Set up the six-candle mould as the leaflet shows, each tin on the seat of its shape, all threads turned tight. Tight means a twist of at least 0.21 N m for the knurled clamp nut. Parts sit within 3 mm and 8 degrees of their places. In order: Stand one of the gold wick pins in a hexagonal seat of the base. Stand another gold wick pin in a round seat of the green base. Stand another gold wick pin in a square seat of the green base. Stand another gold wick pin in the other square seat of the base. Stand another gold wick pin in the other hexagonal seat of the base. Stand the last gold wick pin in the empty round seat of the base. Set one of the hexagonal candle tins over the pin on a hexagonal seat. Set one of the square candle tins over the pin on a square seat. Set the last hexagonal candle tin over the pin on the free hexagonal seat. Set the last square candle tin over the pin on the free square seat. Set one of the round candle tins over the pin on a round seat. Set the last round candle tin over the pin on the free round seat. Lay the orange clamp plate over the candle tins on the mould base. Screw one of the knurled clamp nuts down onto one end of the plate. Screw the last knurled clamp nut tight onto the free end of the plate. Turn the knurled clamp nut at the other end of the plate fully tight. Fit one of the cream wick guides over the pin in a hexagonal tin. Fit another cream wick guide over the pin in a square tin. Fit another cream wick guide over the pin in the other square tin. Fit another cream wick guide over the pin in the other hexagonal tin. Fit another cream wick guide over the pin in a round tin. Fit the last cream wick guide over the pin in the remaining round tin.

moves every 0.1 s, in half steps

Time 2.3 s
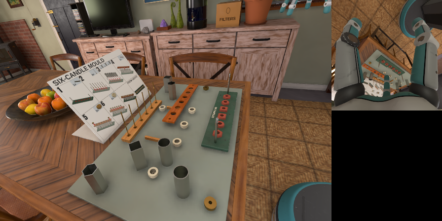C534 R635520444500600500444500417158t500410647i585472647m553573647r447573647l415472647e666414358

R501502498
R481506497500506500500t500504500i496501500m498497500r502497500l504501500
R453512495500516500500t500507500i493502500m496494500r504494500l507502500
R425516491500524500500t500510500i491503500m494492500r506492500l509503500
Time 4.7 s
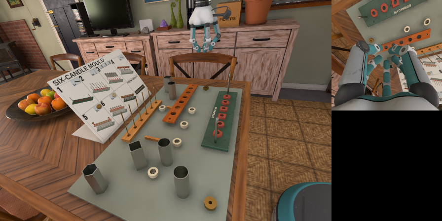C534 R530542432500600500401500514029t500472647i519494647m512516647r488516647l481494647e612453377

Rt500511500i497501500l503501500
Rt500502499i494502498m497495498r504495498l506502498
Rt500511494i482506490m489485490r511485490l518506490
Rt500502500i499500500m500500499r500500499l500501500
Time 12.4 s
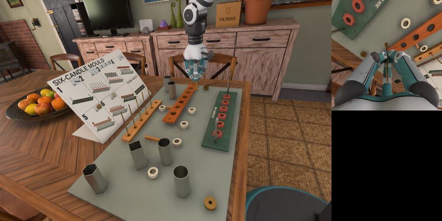C534 R525573428499600500412500548000t500493648i508498647m505507648r497507651l492499647e571437378

R606506494501520498500i496501498m495494495r506490494
R604506493501520498500
R601506494500520500500
R599512495500518500500
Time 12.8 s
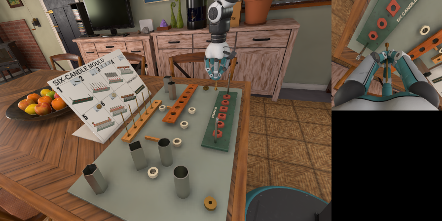C534 R544574428500600500419500559000t500493648i508498647m506507648r497507651l492499647e581431378

R590522495500516500500
R561536497499512497500
R530544498499506497500
R512532500
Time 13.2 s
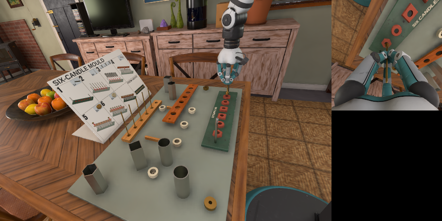C534 R558581427500600500425500566000t500493648i508498647m506507648r497507650l492499647e585432382

hold
hold
R502500496
hold
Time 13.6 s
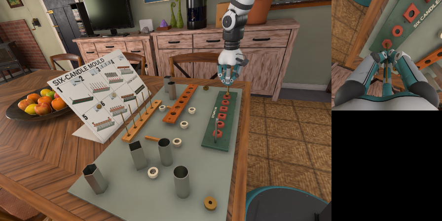C534 R558582427500600500425500566000t500493648i508498647m506507648r497507650l492499647e585433383

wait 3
Rr505490495l506501497
hold
R501502498
hold
hold
R500500500
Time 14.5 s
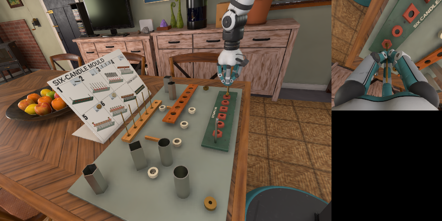C534 R558582427500600500425500566000t500493648i508498647m505507648r497507651l492499647e585433383

hold
R501502503
R502502505
R502502505
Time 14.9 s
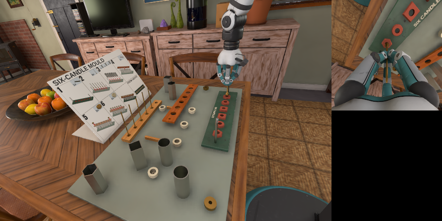C534 R558582428500600500425500566000t500493648i508498647m505507648r497507651l492499647e585433383

R501502503
R500504500
hold
R501504498
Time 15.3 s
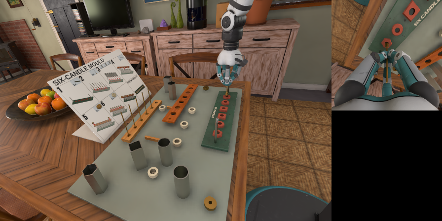C534 R558583428500600500425500566000t500493648i508498647m505507648r497507651l492499647e585434384

R503506499
R503508499
R501512498
R501514494
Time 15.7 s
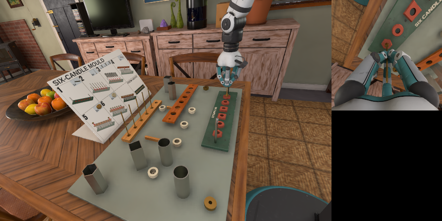C534 R558585428500600500425501566000t500493648i508498647m505507648r497507651l492499647e584434384

R503514490
hold
R502504496
hold
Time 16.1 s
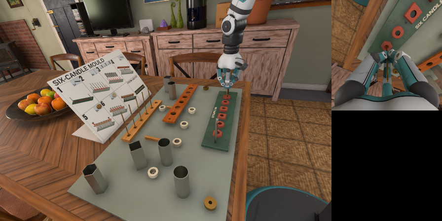C534 R558586427500600500425500566000t500493648i508498647m506507648r497507651l492498647e583435385

hold
hold
R503500499t500504499i498501499m497497498r503495498l503501499
Rt500499500i499500500m499500500r501500500l500501500
Ri501500500m501500500r499500500l499500500
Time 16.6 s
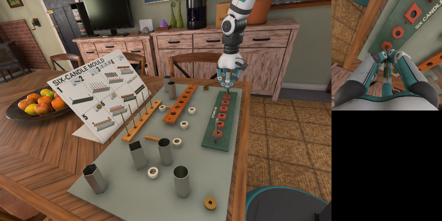C534 R558586427500600500425500566002t500492649i509498648m506508648r497508651l492498647e584435385

Rm501500500r499501498
Rt500499499i501500499m501501499r498502497l499499499
Ri502499500l499499500
Rt500495500i505498500m502504500r496505498l495498500
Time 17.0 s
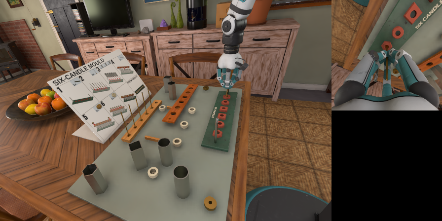C534 R558586427500600500425500566005t500490648i510497647m507509648r495509648l490498647e584435385

Rt500492499i508497500m504506500r494506499l492498500
Rt500492499i508498500m503506499r494505499l492497500
Rt500496499i505499500m502503499r496503500l495498500
Ri501500500r498501500l499499500
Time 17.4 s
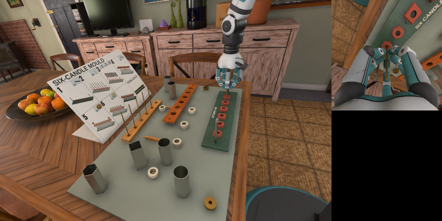C534 R558586427500600500425500566019t500483647i517495647m510514647r490514647l483495647e584435385

R500482500i499500500r500499500
R500452500r501499500
R501424498
R499408497
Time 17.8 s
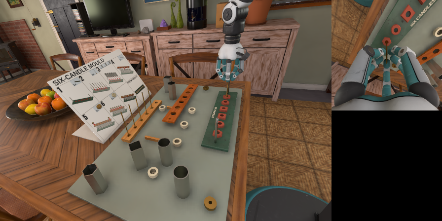C534 R558574427500600500425500566018t500483647i517495647m510514647r490514647l484495647e587429379

R479410497500496500500
R452424496500492500500
R428452495500486500500
R410482494500484500500
